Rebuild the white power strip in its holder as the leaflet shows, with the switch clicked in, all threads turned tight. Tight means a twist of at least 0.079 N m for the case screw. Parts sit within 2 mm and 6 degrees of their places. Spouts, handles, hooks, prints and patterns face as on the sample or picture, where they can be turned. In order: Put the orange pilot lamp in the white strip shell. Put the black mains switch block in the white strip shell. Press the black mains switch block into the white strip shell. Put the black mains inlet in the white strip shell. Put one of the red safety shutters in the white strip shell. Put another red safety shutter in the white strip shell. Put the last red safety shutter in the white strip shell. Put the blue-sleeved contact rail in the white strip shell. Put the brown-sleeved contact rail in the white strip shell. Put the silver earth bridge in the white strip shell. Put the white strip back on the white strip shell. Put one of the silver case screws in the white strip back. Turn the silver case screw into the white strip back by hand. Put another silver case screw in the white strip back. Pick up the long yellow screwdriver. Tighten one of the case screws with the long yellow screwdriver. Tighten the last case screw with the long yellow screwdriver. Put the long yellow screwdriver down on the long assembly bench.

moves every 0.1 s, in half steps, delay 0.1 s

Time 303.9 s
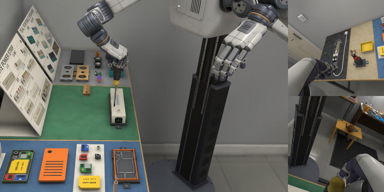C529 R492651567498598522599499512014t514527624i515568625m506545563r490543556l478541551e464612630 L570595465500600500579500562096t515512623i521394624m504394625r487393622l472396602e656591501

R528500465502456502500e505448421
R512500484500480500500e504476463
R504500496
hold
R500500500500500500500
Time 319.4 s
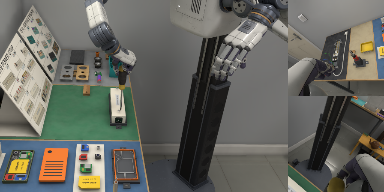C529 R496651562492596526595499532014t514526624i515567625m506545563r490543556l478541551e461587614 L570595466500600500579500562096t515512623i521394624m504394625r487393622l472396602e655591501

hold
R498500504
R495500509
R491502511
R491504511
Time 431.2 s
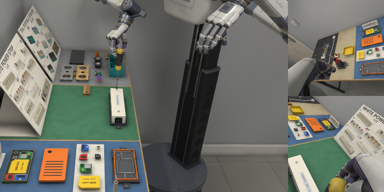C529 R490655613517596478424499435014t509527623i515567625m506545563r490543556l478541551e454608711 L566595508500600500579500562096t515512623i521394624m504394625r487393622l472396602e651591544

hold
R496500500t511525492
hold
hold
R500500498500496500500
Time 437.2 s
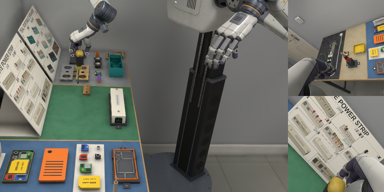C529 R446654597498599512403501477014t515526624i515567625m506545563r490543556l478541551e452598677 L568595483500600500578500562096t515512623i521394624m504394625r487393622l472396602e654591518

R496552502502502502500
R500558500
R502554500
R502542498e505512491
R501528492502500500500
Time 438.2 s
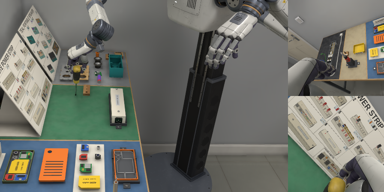C529 R446671591496598517402500479014t513526624i515567625m506545563r490543556l478541551e455606666 L569595483500600500578500562096t515512623i521394624m504394625r487393622l472396602e654591518

R514548434512500503500t504525492i504476492
R515556436513500505500
R513564440513500505500e536526413
R512568446512500503500e541526417
R509572453512500503500e548528424
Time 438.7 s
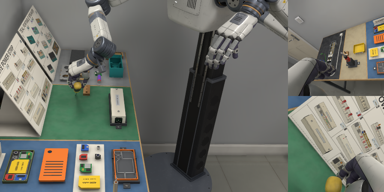C529 R449684576494596528402500479014t513526624i515567625m506545563r490543556l478541551e463613645 L569595483500600500578500562096t515512623i521394624m504394625r487393622l472396602e654591518

R510574461510500503500e552530431
R508572469510498503500
R505566477508498503500
R502554486506500503500
R501540490504500502500
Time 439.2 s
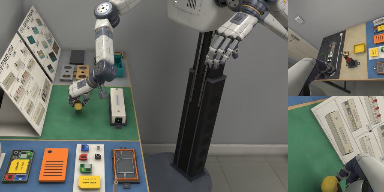C529 R451699569492592537402501479014t513526624i515567625m506545563r490543556l478541551e474619632 L569595483500600500578500562096t515512623i521394624m504394625r487393622l472396602e654591518

R501526494
R500514498
R500506498
hold
hold
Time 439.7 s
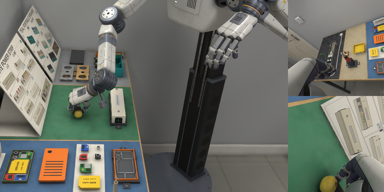C529 R451705568492592539402500479014t513526624i515567625m506545563r490543556l478541551e479621628 L569595483500600500578500562096t515512623i521394624m504394625r487393622l472396602e654591518

R500500500t505525492
hold
R500500500500500500500t502513497i502488497
Rt499500500i500500501
Rt499498500i500502500
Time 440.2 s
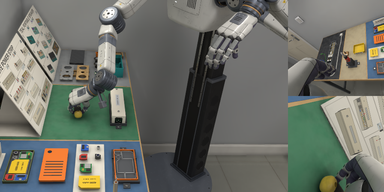C529 R451705568492591540402500479015t514526624i515568625m506545563r490543556l478541551e479621628 L569595483500600500578500562096t515512623i521394624m504394625r487393622l472396602e654591518

Rt500496500i500504500
Rt501490499i500509499m500499503r500499502l500500501
Rt501490500i500510500m500500506r500498504l501499504
Rt501494500i500505500m500498507r500499503l501499503
Rm500500506r500499507l501498505
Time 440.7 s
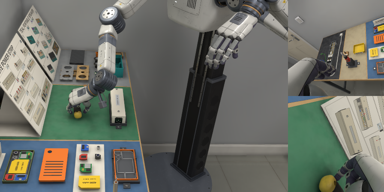C529 R451705568492592539402500479030t514516624i515578625m506544567r490541559l478541553e479621628 L569595483500600500578500562096t515512623i521394624m504394625r487393622l472396602e654591518

Rt501501500m500500505r500499505l500500503
Rm500501504r500499505l500500503
R500496500r500500502l500500502
R500488500r500500502
R500468500r500500501
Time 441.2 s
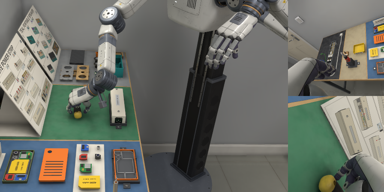C529 R451704568492592539402500479029t515516624i515577625m506544574r490540565l478540558e479621628 L569595483500600500578500562096t515512623i521394624m504394625r487393622l472396602e654591518

R500446500l501500501
R500420500e458464517
R498398500e452454518
R498392500e456452517
R500398500e463456514
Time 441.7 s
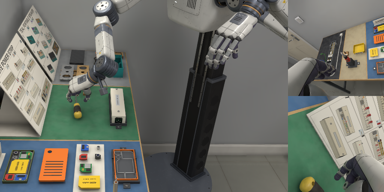C529 R451688568492592539402500479029t515516624i515577625m506544574r490540566l479540559e471615632 L569595483500600500578500562096t515512623i521394624m504394625r487393622l472396602e654591518

R502422500
R500444500
R500470500
hold
hold
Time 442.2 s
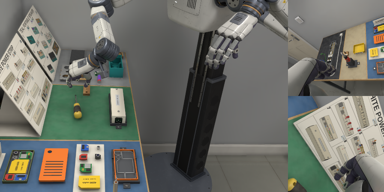C529 R451673568492592539402500479029t515516624i515577625m506544574r490540566l479540559e465607634 L569595483500600500578500562096t515512623i521394624m504394625r487393622l472396602e654591518

hold
hold
hold
R500500500
hold
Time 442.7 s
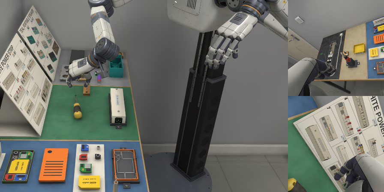C529 R451673568492592539402500479029t515516624i515577625m506544574r490540566l479540559e465607634 L569595483500600500578500562096t515512623i521394624m504394625r487393622l472396602e654591518

hold
hold
hold
hold
hold
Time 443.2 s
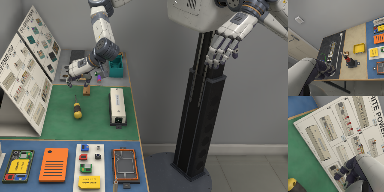C529 R451673568492592539402500479029t515516624i515577625m506544574r490540566l479540559e465607634 L569595483500600500578500562096t515512623i521394624m504394625r487393622l472396602e654591518

done
